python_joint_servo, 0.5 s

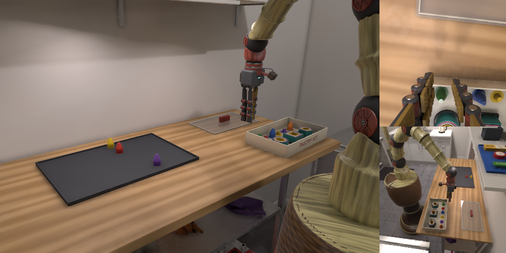R joints 50 18 29 82 0 50 -35, 418 -471 102, -1 0 -100, -26 -97 0, 28. Torso joints 249. Base. Camera 135 634 446, 41 -85 -33, -90 -45 2
arm.servo_j([0.881, 0.315, 0.509, 1.440, -0.005, 0.878, -0.618])
arm.gripper.move(0.028)
torso.move(0.249)
base.move(0.000, 0.000, 0.000)

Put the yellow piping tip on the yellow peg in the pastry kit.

arm.servo_j([0.688, 0.348, 0.494, 1.402, 0.005, 0.897, -0.431])
